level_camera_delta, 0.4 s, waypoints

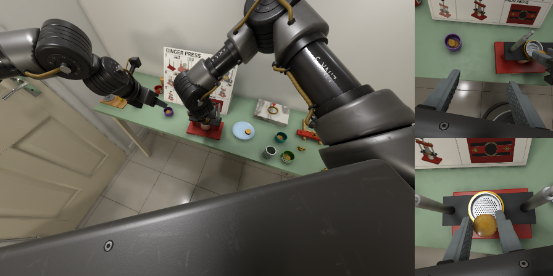R -16 504 436, 4 85 53, 100 0 -8, 32. L -200 391 407, 25 85 47, 89 0 -46, 66. Base. Camera 649, 0 85 52, 100 0 0

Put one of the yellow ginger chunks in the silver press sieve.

R506509526500500500488 L501501501500500500500 B500500500
